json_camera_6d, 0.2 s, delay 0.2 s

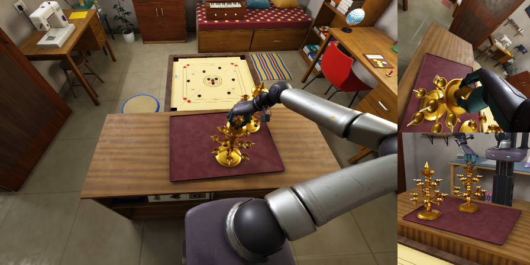R 175 -37 798, 1 59 81, -94 -27 21, 21, tips 15 29 124, 24 64 125, 6 66 125, -10 43 56, -22 42 51. Base. Head -6 54. Camera 1718, 0 -58 -81
{"arm": {"position": [0.175, -0.037, 0.798], "rotation": [-0.338, 0.762, -0.551, -0.941, -0.268, 0.207], "gripper": 0.021, "thumb": [0.015, 0.029, 0.124], "index": [0.024, 0.064, 0.125], "middle": [0.006, 0.066, 0.125], "ring": [-0.010, 0.043, 0.056], "little": [-0.022, 0.042, 0.051]}, "base": [0.000, 0.000, 0.000], "head": [-0.099, 0.951]}

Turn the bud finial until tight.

{"arm": {"position": [0.175, -0.037, 0.798], "rotation": [-0.887, 0.377, -0.266, -0.461, -0.718, 0.522], "gripper": 0.006, "thumb": [0.017, 0.051, 0.117], "index": [0.022, 0.055, 0.122], "middle": [0.005, 0.055, 0.121], "ring": [-0.011, 0.043, 0.055], "little": [-0.022, 0.042, 0.051]}, "base": [0.000, 0.000, 0.000], "head": [-0.099, 0.950]}
